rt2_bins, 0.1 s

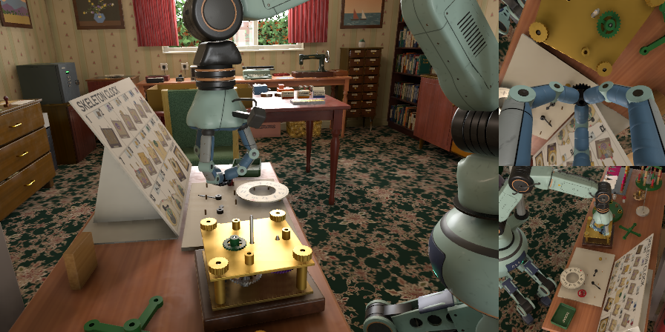R 425 324 148, -1 1 -100, 85 52 0, 8, tips 0 -13 132, 10 5 132, -11 6 132. Base. Camera 200 816 360, 32 -89 -33, -94 -33 -2

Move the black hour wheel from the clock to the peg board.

0 142 116 127 128 129 127 255 128 128 128 128 128 128 128 128 128 128 128 128
